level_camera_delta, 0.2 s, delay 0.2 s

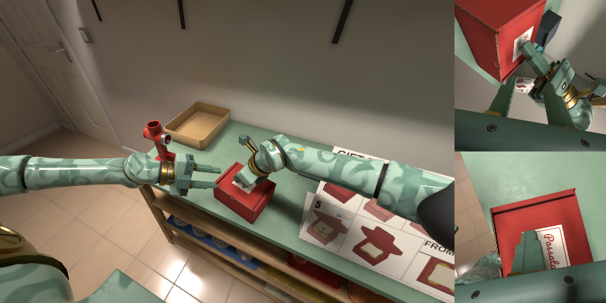R 37 475 381, -40 86 31, 63 1 78, 0. L -37 419 339, 92 35 17, 28 -89 35, 40. Base. Head 25 43. Camera 582, 0 68 74, 100 0 0

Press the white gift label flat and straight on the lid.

R499507502500500500500 L486479505500500500500 B500500500
